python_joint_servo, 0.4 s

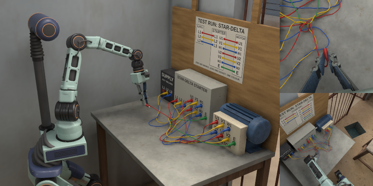R joints -64 22 -55 102 4 61 70, 492 90 134, 13 -23 -97, -87 -49 0, 12. Torso joints 214. Base. Camera -119 -1635 949, 29 88 -38, 95 -32 -1
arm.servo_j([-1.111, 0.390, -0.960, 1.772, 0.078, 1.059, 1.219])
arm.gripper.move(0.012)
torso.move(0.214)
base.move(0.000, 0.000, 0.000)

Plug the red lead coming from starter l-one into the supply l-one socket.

arm.servo_j([-1.064, 0.455, -0.791, 1.674, 0.068, 0.933, 0.910])
arm.gripper.move(0.000)
